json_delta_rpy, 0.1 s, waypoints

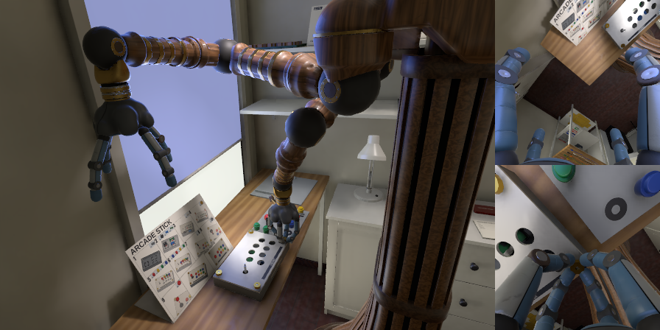R 368 -58 918, 0 0 -100, -100 -9 0, 19, tips 0 -20 178, 19 0 179, 0 19 179, -19 0 179. L 526 488 1449, 0 0 -100, 0 -100 0, 195, tips 0 110 179, 110 0 179, 0 -110 179, -110 0 179. Base. Camera -27 914 1722, 45 -80 -39, -88 -47 -7

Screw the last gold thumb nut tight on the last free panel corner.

{"right": {"position": {"x": 0.7, "y": -0.4, "z": 0.5}, "rotation": {"roll": -0.1, "pitch": 0.0, "yaw": -17.5}, "grip": 0.03, "thumb": {"thumb_x": 0.0, "thumb_y": -1.0, "thumb_z": 0.0}, "index": {"index_x": -1.0, "index_y": 0.0, "index_z": 0.0}, "middle": {"middle_x": 0.0, "middle_y": -1.0, "middle_z": 0.0}, "ring": {"ring_x": 0.0, "ring_y": -1.0, "ring_z": 0.0}}, "left": {"position": {"x": 0.5, "y": -0.6, "z": 0.1}, "rotation": {"roll": 0.1, "pitch": -0.1, "yaw": 0.0}}, "base": {"forward": 0.4, "left": -0.3, "turn_left": 0.0}}
